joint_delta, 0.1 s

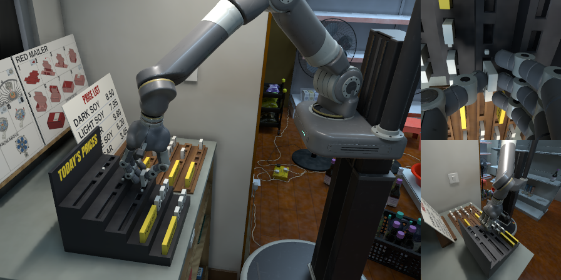R joints -23 40 7 88 -37 57 35, 651 249 996, 18 -14 -97, 97 -12 19, 9, tips 0 -16 176, 30 13 178, 0 16 178, -30 13 178. Torso joints 822. Base. Camera 478 1088 1541, -1 -89 -46, -100 -1 4

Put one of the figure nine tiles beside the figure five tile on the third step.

R495500496505495492506491t500502499i500500500m500498500r500500500 B500500500
